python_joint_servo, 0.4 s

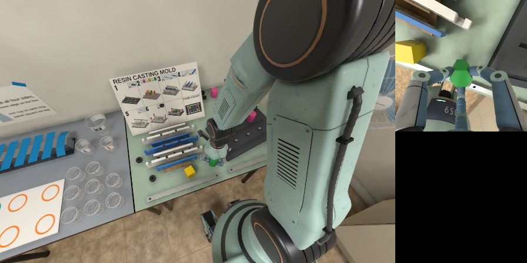R joints -5 16 143 1 13 100, 270 29 870, -1 1 -100, -10 -99 -1, 31, tips 0 -24 145, 21 12 145, -21 12 145. Torso joints 278. Base. Camera 39 187 1515, 51 -18 -84, -33 -94 0
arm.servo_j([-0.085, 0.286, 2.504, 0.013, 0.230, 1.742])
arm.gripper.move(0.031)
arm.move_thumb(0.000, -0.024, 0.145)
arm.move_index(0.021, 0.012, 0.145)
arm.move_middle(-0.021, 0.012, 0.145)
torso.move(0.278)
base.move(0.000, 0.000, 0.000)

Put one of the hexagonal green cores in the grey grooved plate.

arm.servo_j([0.270, 0.238, 2.255, 0.399, 0.784, 1.076])
arm.gripper.move(0.017)
arm.move_thumb(0.000, 0.000, 0.132)
arm.move_index(-0.008, -0.005, 0.127)
arm.move_middle(0.009, -0.005, 0.126)
